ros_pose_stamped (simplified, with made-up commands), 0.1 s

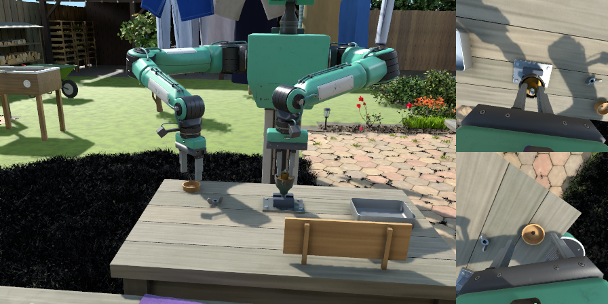R 627 -295 60, 1 0 -100, -72 -69 -1, 78. L 706 -4 111, 0 0 -100, 0 -100 0, 21. Camera 1743 -41 508, -94 -12 -31, -13 99 1
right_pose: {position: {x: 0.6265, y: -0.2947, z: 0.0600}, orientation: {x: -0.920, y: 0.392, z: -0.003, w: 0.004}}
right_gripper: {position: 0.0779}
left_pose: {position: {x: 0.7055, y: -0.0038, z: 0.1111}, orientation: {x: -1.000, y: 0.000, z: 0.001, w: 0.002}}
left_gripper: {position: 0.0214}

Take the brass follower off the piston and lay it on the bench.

right_pose: {position: {x: 0.6241, y: -0.2974, z: 0.0527}, orientation: {x: -0.920, y: 0.392, z: -0.002, w: 0.003}}
left_pose: {position: {x: 0.7057, y: -0.0034, z: 0.1113}, orientation: {x: -1.000, y: 0.000, z: 0.001, w: 0.001}}
left_gripper: {position: 0.0000}
